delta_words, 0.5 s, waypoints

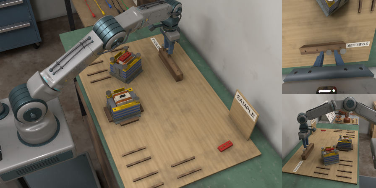R 123 1028 1172, 0 100 1, -37 -1 93, 34. Base. Camera 1138, 0 76 66, 100 1 0

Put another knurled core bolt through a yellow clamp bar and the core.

R down 11 tipaway 0 B500500500
